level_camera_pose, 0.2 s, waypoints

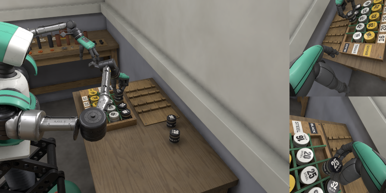R -142 665 1105, -1 100 0, 42 0 91, 40, tips 14 19 125, 24 73 125, 6 73 125, -10 42 56, -22 42 51. L -342 601 1361, -1 100 -1, -91 -1 41, 93, tips 15 7 124, 24 -101 126, 7 -101 125, -10 -40 66, -21 -39 60. Base. Camera 1642, 0 54 84, 100 1 0
R465666526499600500542500591040t500500500i500500500m500500500r500500500l500500500 L415650590499600499409499541093t500500500i500500500m500500500r500500500l500500500 B500500500

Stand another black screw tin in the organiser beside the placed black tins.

R465672526499600500542500591025t501521496i499489498m500490497r500500501 Lm500499499
